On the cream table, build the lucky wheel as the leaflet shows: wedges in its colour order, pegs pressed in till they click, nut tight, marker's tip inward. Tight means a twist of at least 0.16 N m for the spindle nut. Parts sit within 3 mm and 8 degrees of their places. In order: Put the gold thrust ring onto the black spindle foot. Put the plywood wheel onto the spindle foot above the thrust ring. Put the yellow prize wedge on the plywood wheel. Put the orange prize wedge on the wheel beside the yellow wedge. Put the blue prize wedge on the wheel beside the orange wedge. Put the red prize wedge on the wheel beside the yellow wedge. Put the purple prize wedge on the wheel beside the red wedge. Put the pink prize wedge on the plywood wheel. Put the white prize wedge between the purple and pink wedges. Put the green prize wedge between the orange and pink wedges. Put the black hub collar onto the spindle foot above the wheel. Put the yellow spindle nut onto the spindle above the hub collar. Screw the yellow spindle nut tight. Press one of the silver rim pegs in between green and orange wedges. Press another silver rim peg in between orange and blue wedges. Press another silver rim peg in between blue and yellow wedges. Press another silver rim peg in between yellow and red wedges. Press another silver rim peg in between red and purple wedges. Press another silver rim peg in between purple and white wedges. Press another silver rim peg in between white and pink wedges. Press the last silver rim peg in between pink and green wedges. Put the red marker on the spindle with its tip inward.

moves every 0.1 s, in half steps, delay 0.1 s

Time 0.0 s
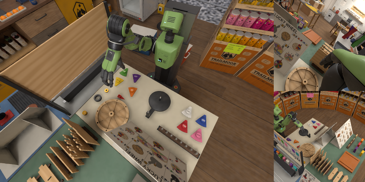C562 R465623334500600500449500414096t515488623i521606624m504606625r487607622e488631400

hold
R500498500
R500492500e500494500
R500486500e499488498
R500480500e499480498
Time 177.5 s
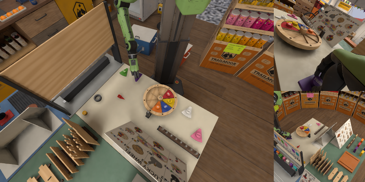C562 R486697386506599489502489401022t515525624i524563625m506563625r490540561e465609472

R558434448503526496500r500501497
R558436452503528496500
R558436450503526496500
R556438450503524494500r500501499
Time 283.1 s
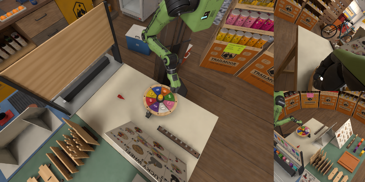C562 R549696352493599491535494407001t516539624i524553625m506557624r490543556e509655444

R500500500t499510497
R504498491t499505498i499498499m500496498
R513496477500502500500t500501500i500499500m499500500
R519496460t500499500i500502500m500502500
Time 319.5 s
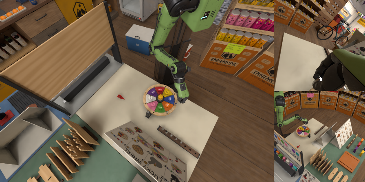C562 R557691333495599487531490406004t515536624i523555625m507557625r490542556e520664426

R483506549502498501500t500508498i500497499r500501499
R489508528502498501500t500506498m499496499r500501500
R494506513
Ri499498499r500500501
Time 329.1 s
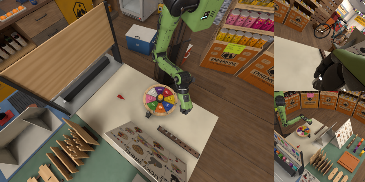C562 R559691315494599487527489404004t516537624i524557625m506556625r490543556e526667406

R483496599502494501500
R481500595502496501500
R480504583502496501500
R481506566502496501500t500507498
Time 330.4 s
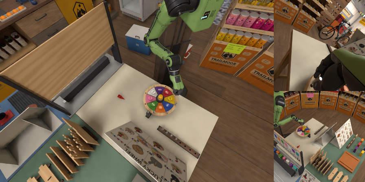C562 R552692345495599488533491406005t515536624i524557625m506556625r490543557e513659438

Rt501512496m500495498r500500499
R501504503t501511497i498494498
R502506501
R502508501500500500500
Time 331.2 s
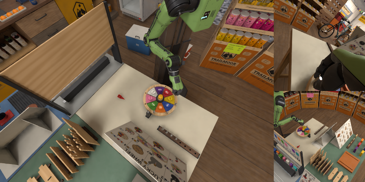C562 R552694345496599490531492405004t516537624i523557625m506555625r490543556e513658438

R500502500500500500500
R505502503500498500500
R506502501
R502504501
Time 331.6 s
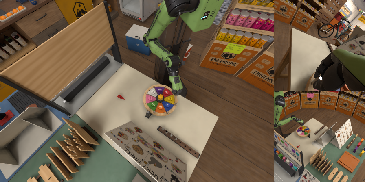C562 R552694346496599490530492405004t516537624i523557625m506555625r490543556e512658438

hold
R500502500t500511496i499492497
Rt501513495i499491497m499494497
Rt501515494i498490496m499493497
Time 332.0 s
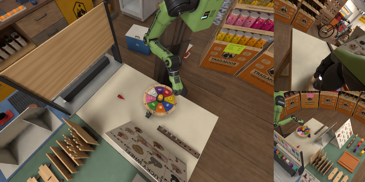C562 R552694346496599490530492405003t516538624i524557625m506555625r490543556e513658438

Rt501513495i498492497m500494498
R499506502499502497500t501510497i498493498m500496499
R497510501497506492500
R496514503t501511496i498493497m500496498
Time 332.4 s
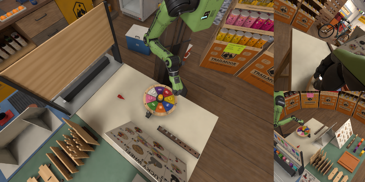C562 R552694346497599489530491405003t515538624i524557625m506555625r490543556e512658438

R497520501t501514496i498492497m500495498
R498524499t501515494i498491496m500494497
R500524500t501516494
R500518500
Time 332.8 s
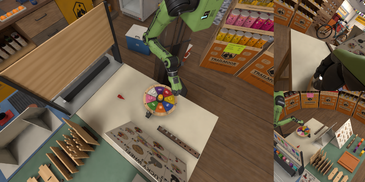C562 R552697346500599488528489405003t515538624i523557625m506555625r490543556e511657440

R499514502502500501500
R498506504
R499496502
R500496500
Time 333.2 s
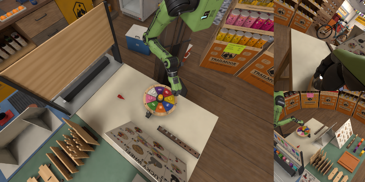C562 R552697346499599488528489405003t515538624i523557625m506555625r490543556e511657440

hold
Rt501509497i499493497m500496498
hold
hold
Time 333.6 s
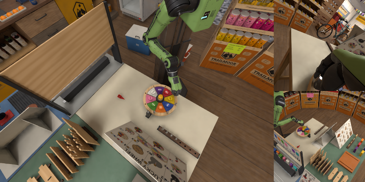C562 R552696346499599489528489405003t515538624i524557625m506555625r490543556e511657440

R503498488500502500500t501507498i499495498m500497499
R508496475t500503500i499498500m500499500
R509496458500504500500t500499500i500501500m500501500
R507498448500506500500i500501500m500502500
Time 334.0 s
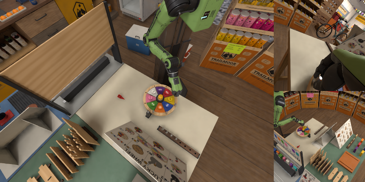C562 R552696343499599489527489404004t516537624i524557625m506555625r490543556e512659437

R503498444500508500500
R498498445500508500500
R490498448498508499500
R487500454498510499500
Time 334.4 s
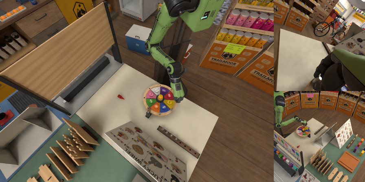C562 R553695332499599489522490403007t516535624i524559625m506557625r490543556e515663426

R488500465500508500500t499501500
R492498476t499501500
R494498488500502500500t499501499
R497500496
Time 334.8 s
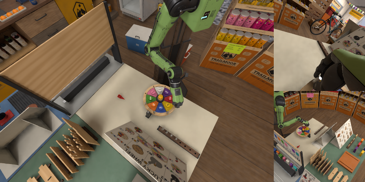C562 R550695324498599489517489402008t515535624i524559625m506558625r490543556e514663418

R498500499500500500500i500498500
hold
R500498500t499497500i500503500m500505500
R499484502t499489500i500512500m500512500r500498505
R500468496498502499500t499488500i499514500r500499505
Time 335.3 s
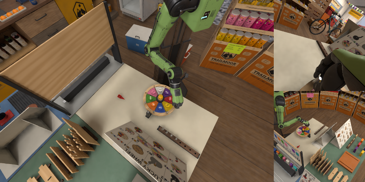C562 R550695324498599489516489402009t515535624i525558625m506559625r490543556e514663417

R499464466497506501500t500492501i499508500r500499505
R496472436499508502500i499502500r500499505
R494490411501510503500i500499500r500499505
R492506396503510504500t501501500
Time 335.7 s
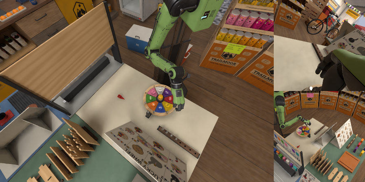C562 R549689317497599487512488402031t514523624i524570625m506569625r490541562e514664409

R492514392501508503500
R490518393501506503500
R489518395501506503500
R490518397501504503500
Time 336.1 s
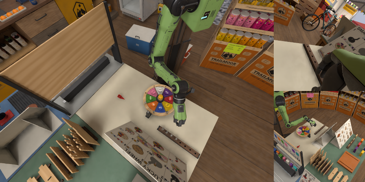C562 R547692291493599490506490401030t515524624i524570625m506570625r490540566e522662385

R491516409501504503500
R492512425
R493508446
R496506467
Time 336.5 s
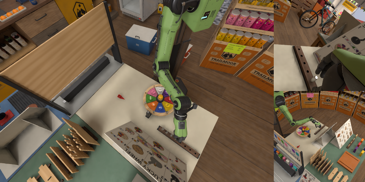C562 R546695274492599491503492400030t515524624i524570625m506570625r490540566e526658373

R496502485
R497500496500500500500
hold
hold
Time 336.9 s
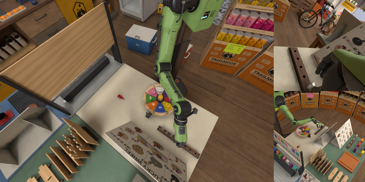C562 R545696270491599491503491400030t515524624i524570625m506570625r490540566e528656369

R500510500t500504500i500497500m500496500
R500522500500498500500t500505500i500496500m500495500
R500530500m500495500
R499530502500498500500t500504500i500496500m500495500
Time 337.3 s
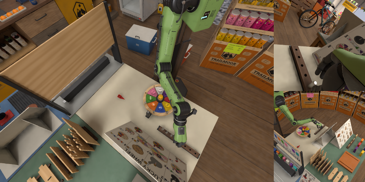C562 R545699270491599491504491400023t515528624i524567625m506566625r490540566e528657369

R499524502t500504500i500496500m500495500
R500518500500498500500t500504500i500496500m500495500
R500510500t500504500i500496500m500495500
Rt500504500i500496500m500495500
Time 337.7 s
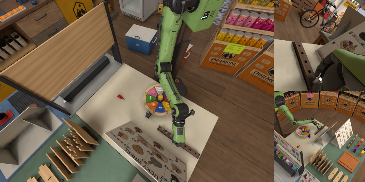C562 R545704270491599491505492400013t515533624i524562625m506559625r490540566e528657370

Rt500504500i500496500
Rt499500500i500496500m500499500
Rt500503499i499500500m500498499
R500498500t500507497i499499499m500496497r500500498
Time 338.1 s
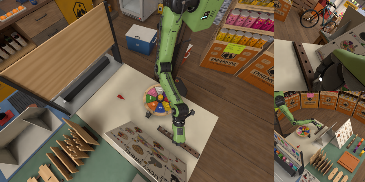C562 R545704270491599491505491400008t515534625i524557625m506557626r490540566e528657370

R500486500498500499500t501509497i499499499m500495497r500500497
R502470505i500497499m500495498r500500497
R504460529t500506499i500498500r500500497
R505458558499498502500t499505499r500500497
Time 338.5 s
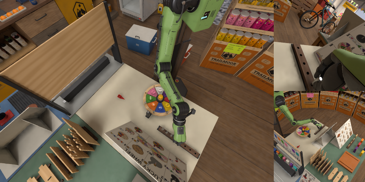C562 R545700271492599490505490401005t516536624i523558625m507556625r490541563e528657370

R506464583499496502500t499506498i500498499r500500497
R509468600499494502500t499507498r500501497
R510472607500492500500t500509497r500501497
R512472608500490500500i499498499m499495498
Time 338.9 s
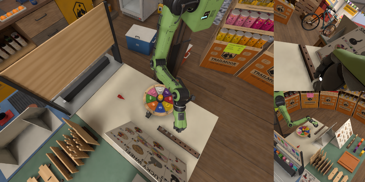C562 R547692289491599489508489401005t516536624i524557625m507556625r490541559e522662383

R512472608500490500500i499497499r500501498
R512474608500488500500m500494497
R512478608500488500500
R512484608502486501500
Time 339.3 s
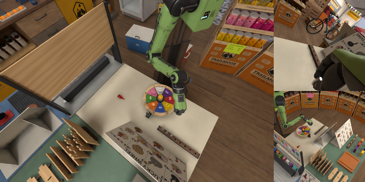C562 R549685315492599487517488402005t516537624i523557624m507556625r490542556e515664407

R512502608503484499500
R511520605503484499500
R510528594504486500500
R510530576504488500500t498507498i500498499m499495498r500501499
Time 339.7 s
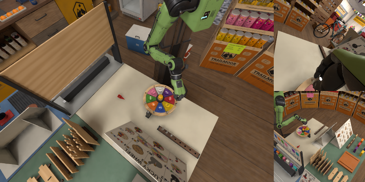C562 R551687335494599487527489404005t516537624i523557624m507556625r490542556e512662423

R507528550503492499500t498505499i500499500m499496499r500501500
R506522529503496499500r500500501
R503512512m500496498
Rt499506498
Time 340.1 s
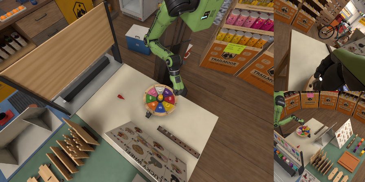C562 R552692345495599489532491406005t516536624i524557625m506556626r490543557e513659436

R502500501
R502500501
hold
hold
R502502501t499509497i499497499m500494497
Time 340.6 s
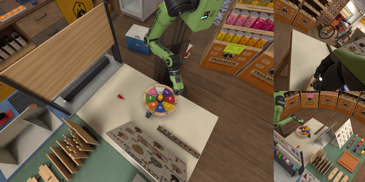C562 R552692345495599489532491406005t516536624i524557625m506556625r490543557e513659437

R503504504503500499500t499511496i499496498m499493497
R503508504t499512496i499495498m499492497r500500499
R500508500
R496506498500500500500
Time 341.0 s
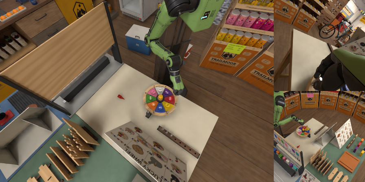C562 R553693345495599490532492406004t516537624i523557624m506556625r490543556e514659438

R492502498500502500500
R492502498
hold
R502502501
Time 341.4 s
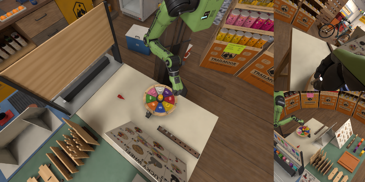C562 R552694345495599490531492405003t515537624i523557624m506555626r490543556e513659437

R506504501500498500500
hold
R502502501
Rt500513496m500492496
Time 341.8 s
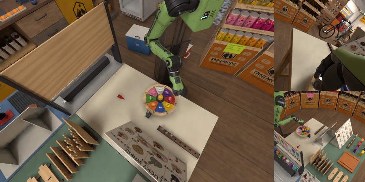C562 R552694345495599490532492406003t515537624i523557624m506555625r490543556e514659438

Rt500515495i499494499
Rt500516494i499493498m500491495
hold
R500504500
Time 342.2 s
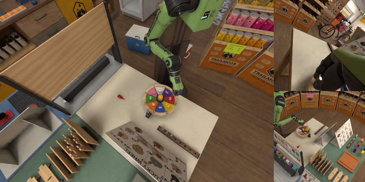C562 R552694345495599490532492406003t515538624i524556625m506555625r490543556e514659438

R500506500t500514495i498494498m500491496
R500510500t500516494i498494497m499490495
R500516500
R502520501
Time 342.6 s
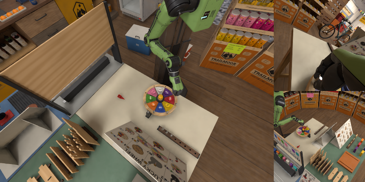C562 R552695345495599490532492406003t515538624i523556624m506555625r490543556e514659438

R500522500i499493498m500491496
R497524501
hold
R499514502502500501500
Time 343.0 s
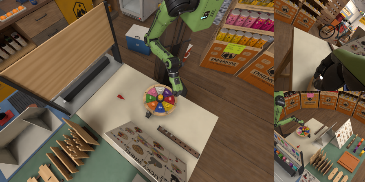C562 R552697345495599489532491406002t515539623i524557625m505555625r490543556e514659438

R501506503
R501496503
hold
R502498501
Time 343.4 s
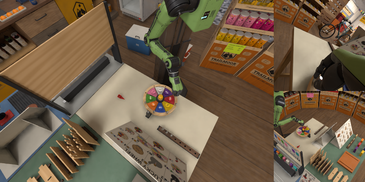C562 R552696345495599490532492406002t515539623i524557625m505555625r490543556e514659438

Rt500508497i498495498m501493497
Rt500510496i498494497m500492496
Rt500512495i498493497m500491495
Rt500515494i498492497m500490495
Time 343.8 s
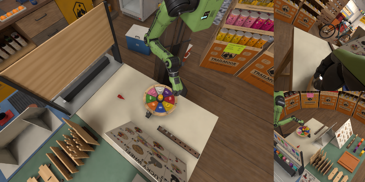C562 R552696346495599490532492406002t515538623i523557624m506555625r490543556e514659438

R502500496t500509497i499495498m500494497
R506498483500502500500t500503499i500498499m500498499
R509494467t500499500i500501500m500501500
R508496446500506500500t500499500i500501500m500502500
